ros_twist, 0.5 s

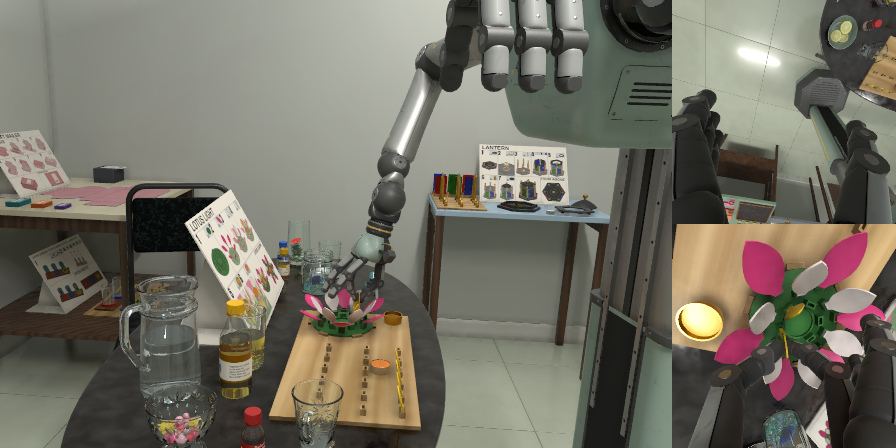R 303 -426 77, 27 8 -96, 92 29 28, 0, tips 0 -8 145, 23 81 144, 0 7 146, -23 77 145. L 376 413 550, 0 0 -100, 0 -100 0, 126, tips 0 76 145, 23 -74 147, 0 -74 147, -23 -74 147. Base. Camera 537 823 530, -14 -97 -22, -99 13 3

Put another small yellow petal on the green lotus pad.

right_twist: {linear: {x: 0.000, y: 0.001, z: -0.011}, angular: {x: 0.00, y: 0.00, z: 0.00}}
right_gripper: {position: 0.000}
right_thumb: {thumb_x: 0.000, thumb_y: 0.000, thumb_z: 0.000}
right_index: {index_x: 0.000, index_y: 0.000, index_z: 0.000}
right_middle: {middle_x: 0.000, middle_y: 0.000, middle_z: 0.000}
right_ring: {ring_x: 0.000, ring_y: 0.000, ring_z: 0.000}
left_twist: {linear: {x: 0.000, y: 0.000, z: 0.000}, angular: {x: 0.00, y: 0.00, z: 0.00}}
left_gripper: {position: 0.126}
left_thumb: {thumb_x: 0.000, thumb_y: 0.000, thumb_z: 0.000}
left_index: {index_x: 0.000, index_y: 0.000, index_z: 0.000}
left_middle: {middle_x: 0.000, middle_y: 0.000, middle_z: 0.000}
left_ring: {ring_x: 0.000, ring_y: 0.000, ring_z: 0.000}
cmd_vel: {linear: {x: 0.000, y: 0.000}, angular: {z: 0.000}}
